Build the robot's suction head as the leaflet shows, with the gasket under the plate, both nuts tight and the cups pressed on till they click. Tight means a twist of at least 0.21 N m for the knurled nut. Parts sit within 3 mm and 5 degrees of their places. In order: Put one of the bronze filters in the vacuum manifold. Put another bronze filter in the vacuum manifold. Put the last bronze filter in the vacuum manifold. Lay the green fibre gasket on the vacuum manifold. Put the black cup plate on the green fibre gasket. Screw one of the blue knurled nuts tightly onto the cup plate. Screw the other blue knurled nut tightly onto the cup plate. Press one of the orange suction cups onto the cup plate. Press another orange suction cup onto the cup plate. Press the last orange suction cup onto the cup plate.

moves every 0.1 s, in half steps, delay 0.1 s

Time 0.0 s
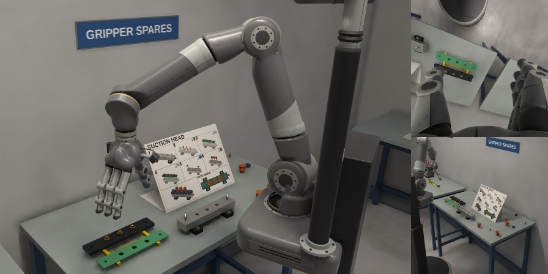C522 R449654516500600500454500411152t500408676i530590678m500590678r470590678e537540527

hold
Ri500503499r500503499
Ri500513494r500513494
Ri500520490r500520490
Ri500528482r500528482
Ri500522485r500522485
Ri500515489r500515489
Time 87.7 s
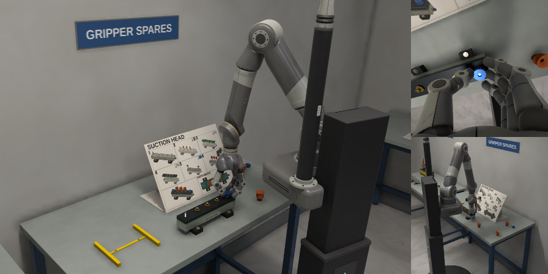C522 R530715635499600500595501530023t500476676i530516677m500523678r470517677e554552616

R504498502500600500500i500501500m500494498r500501500
R504500500500592500500
R502500500500556500500
R502498500500518500500
Rt500508497i500499500m500491497r500499500
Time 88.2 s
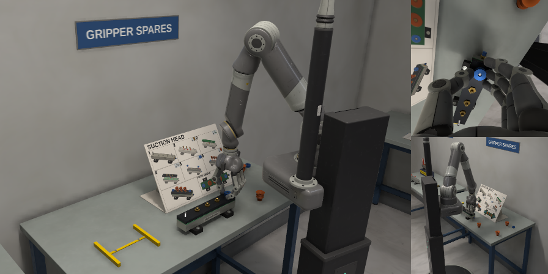C522 R530715635500600500586500449024t500477676i530518677m500524679r470518677e550553608

hold
Rt500506498m500494498
R502500500500502500500t500502499i500501500m500498499r500501500
R502500500500496500500t500499500m500501500
R502498500500458500500t500497500i500503500m500502500r500503500
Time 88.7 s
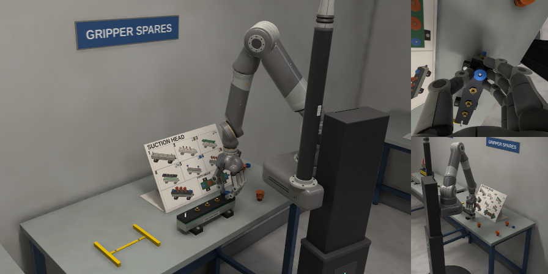C522 R530715636500600500586500448024t500476676i530517677m500524678r470518677e550553608

R502498500500418500500t500496500i500504500m500503500r500504500
R502500500500400500500t500496500i500505500m500505500r500505500
R500500498500398500500t500494500i500507501m500504500r500507501
R500500498500400500500i500506501m500501500r500506501e517496532
R500500500500400500500i500505501
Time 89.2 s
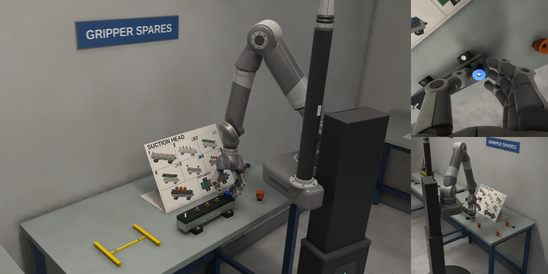C522 R530715635500600500596500527035t500470676i530524677m500529679r470524677e553552613

R500500502500400500500t500500499r500503501
R500500500500400500500
R500500500500400500500
R500500500500400500500i500501500
R500498500498402500500
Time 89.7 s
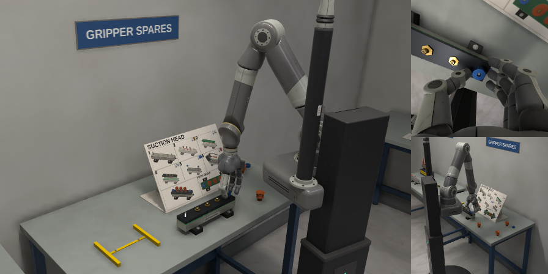C522 R530715636500600500521500598035t500470676i530527678m500528679r470528678e557552622

R500498500498400500500
R502500500500400500500
R502502500500402500500
R500500500500400500500
R500500500500400500500e519504532
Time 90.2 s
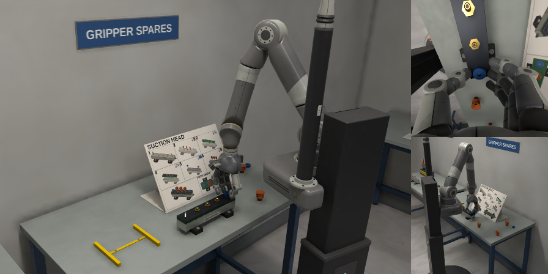C522 R530715635500600500438500579035t500470675i530528678m500528679r470528678e560552627

R500500500500400500500
R500500500500400500500
R500500500500400500500
R500500500500402500500
R502500500500402498500
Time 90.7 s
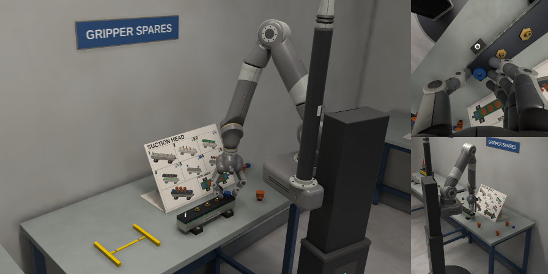C522 R530715636500600500400500492035t500470675i530528678m500528679r470528678e564553635

R502500500500400498500
R500500500500400500500
R500500500498400500500
R500500500498400500500
R500500500500400500500
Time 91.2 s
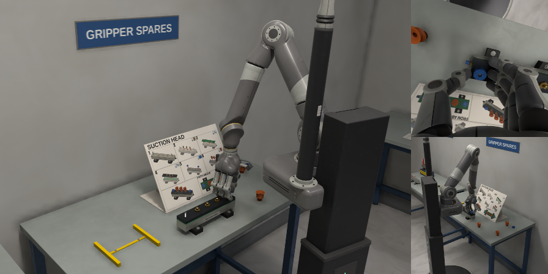C522 R531715635500600500450500413035t500470675i530528678m500528679r470528678e569555644

R500500500500400500500
R500500500500398500500
R500500500500398500500
R500500500500408500500
R500500500500444500500
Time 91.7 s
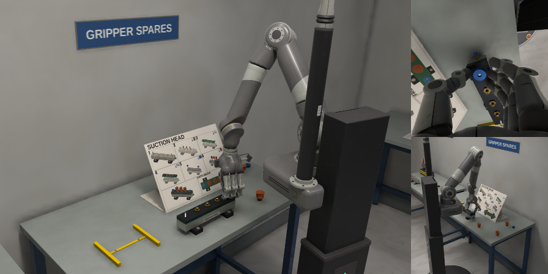C522 R531715636500600500544500410035t500470675i530528678m500528679r470528678e574558651

R500500500500480502500
hold
R500500500500502500500
hold
Rt500503500i500496500m500495499r500495500
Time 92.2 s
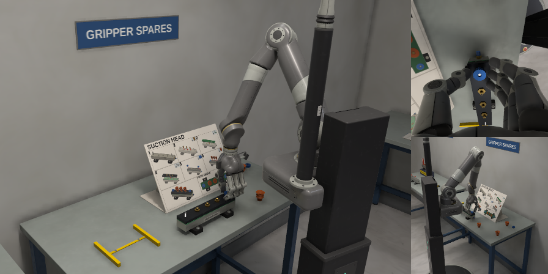C522 R530715636500600500558500419035t500470675i530528678m500528679r470528678e575559652

R500500500500502500500t500504500i500495500m500494499
Rm500494500r500494500
R500500500500502500500t500504500i500495500m500499500r500495500
R500498500500510500500t500504500i500496500m500501500
R500500500500546500500t500504500
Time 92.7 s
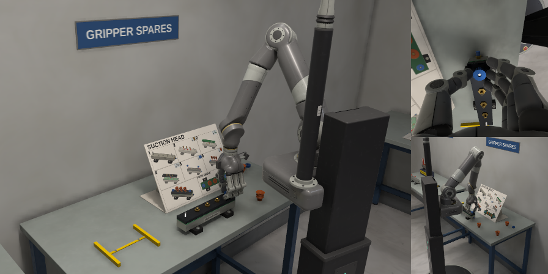C522 R530715636500600500556500417028t500474675i530522678m500525679r470521678e574559652

R500500500500582500500t500504499m500495499r500497499
R500500500500598500500t500515494i500494497m500489497r500492497
R502500500500600500500t500524489i500489495m500484495r500487495
R502500500500600500500t500522490i500490496
R500498498500600500500t500520492i500493498m500484495e486492478
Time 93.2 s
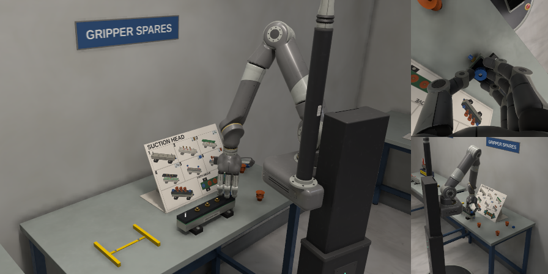C522 R530715636500600500478500402022t500479674i530513675m500525678r470511675e571557647

R498498496500600500500t500517493i500498500r500498500
R498498496500600500500t500514495i500500501m500484496r500501501
R496498498500600500500t500512496i500502502m500486497r500502502
R496498498500600498500t500510497i500503502m500487497r500503502
R496498500500600498500t500508497i500504501m500489497r500504501
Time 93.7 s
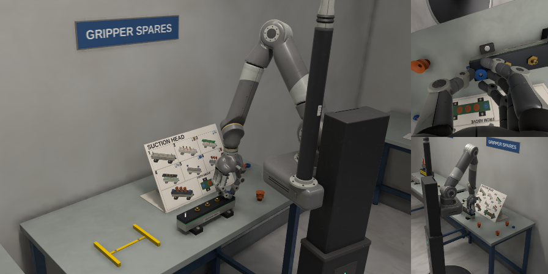C522 R531715635500600500404500472023t500478675i530511675m500524679r470509675e566554639

R496498502500600500500t500506498i500504501m500491497r500505501
R498498502502600500500t500503499i500505501m500492498r500505501
R498500502502600500500t500503499m500493498
R498500502500600500500t500504499
R500498504500602500500t500507498i500500501m500492498r500500501
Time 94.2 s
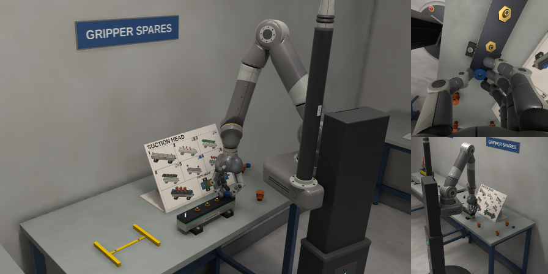C522 R530715635500600500417500556024t500476676i530516676m500524678r470515676e562552632

R500500504500600500500t500510497i500498500m500491498r500498500
R500500502500600500500t500511496
R500500502500600500500
R500500502502600500500t500508497m500492498
R502498504502600500500t500506498i500501500m500493498r500501500
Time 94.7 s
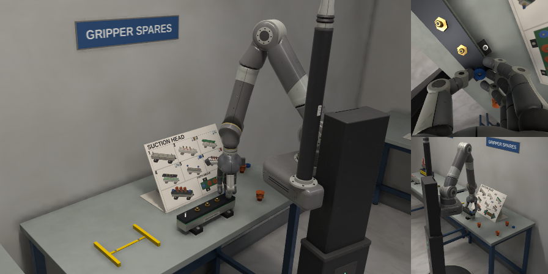C522 R530715635500600500500500600023t500476676i530515677m500523679r470513677e559552625

R502500504500600500500t500505498m500494498
R502500504500600500500t500505499i500502501r500502501e492500483
R502500502500600500500
R502500502500600500500t500509497i500499500r500499500
R502500502500600500500i500499499r500499499
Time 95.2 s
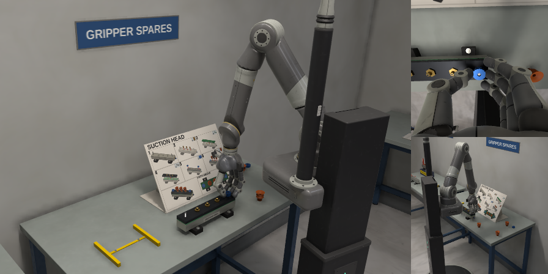C522 R530715635500600500583500556024t500475676i530517677m500522678r470515677e555552619

R502500502500600500500t500508498
R502500502500600500500t500506498i500501500r500501500
R502500502500600498500t500507498
R502500502500594498500i500501501r500501501
R502500500500558500500
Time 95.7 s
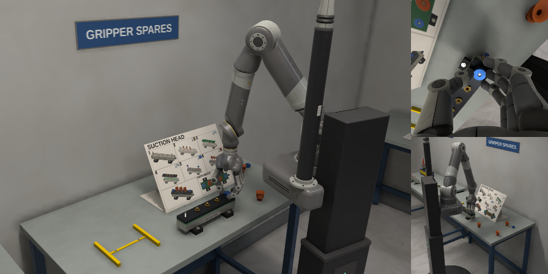C522 R530715635500600500590500456024t500476676i530517677m500523679r470515677e550553609

Rt500507498m500493498
hold
Rt500505499
Rt500503499m500495499
R502500500500500500500t500501500m500498500
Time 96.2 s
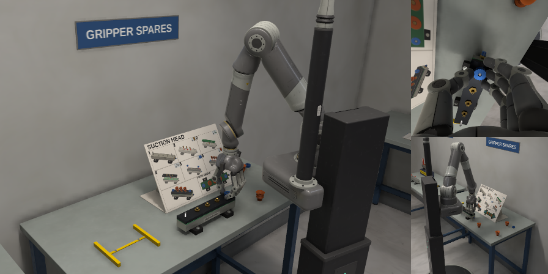C522 R530715635500600500586500449024t500476676i530517677m500523679r470515677e550553608

R502500500500496500500t500499500i500501500m500501500r500501500
R502500500500458500500t500498500i500503500m500502500r500503500
R502500500500418500500t500497500i500504500m500504500r500504500
R500500500500402500500t500496500i500505500m500505500r500505500e517494532
R500500500500398500500t500494499i500508500r500510500
R500498500500398500500t500494499m500501499
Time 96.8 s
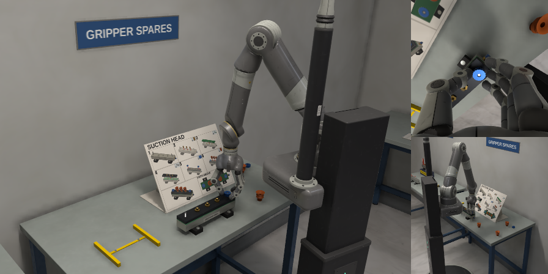C522 R530715636500600500600500498031t500472677i530520677m500527679r470518677e552552613

R498498500500400500500t500498500i500506501r500507501
R500500500500400500500r500504501
R500500500500400500500t500502500
R500500500498402500500
R500500500498402500500
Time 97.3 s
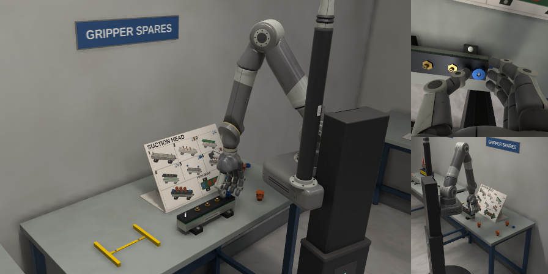C522 R530715636500600500557500582036t500469676i530528678m500528678r470528678e556552619

R502500500500400500500
R502500500500400500500
R500500500500400500500e516502534
R500500500498400500500
R500500500498400500500
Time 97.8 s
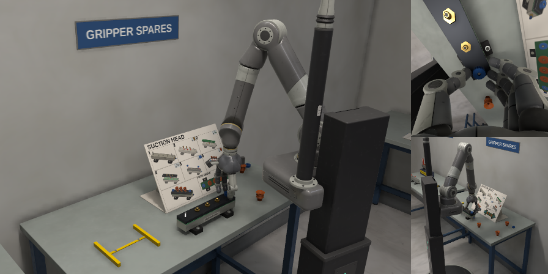C522 R530715635500600500463500593035t500470676i530528678m500528678r470528678e560552627

R500500500500402500500
R500500500500402500500
R500500500500400500500
R500500500500400500500
R502500498500400500500
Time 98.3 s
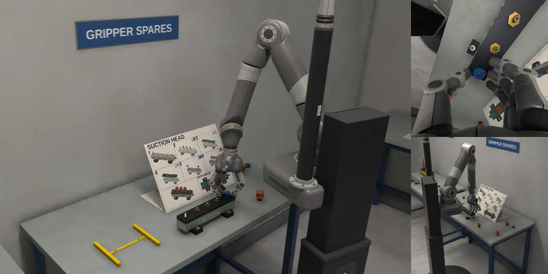C522 R530715636500600500401500512035t500470676i530528678m500528678r470528678e564553636

R500500500500400500500
R500500500498400500500
R500500500500400500500
R500500502500400500500
R500500500500400500500
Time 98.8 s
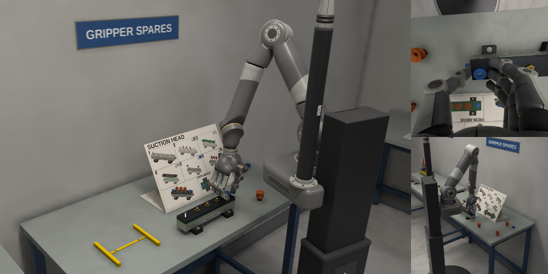C522 R530715636500600500427500431035t500470676i530528678m500528678r470528678e568555642

R500500500500400500500
R500500500500398500500
R500500500500398500500
R500500500500400500500
R500500500500408500500
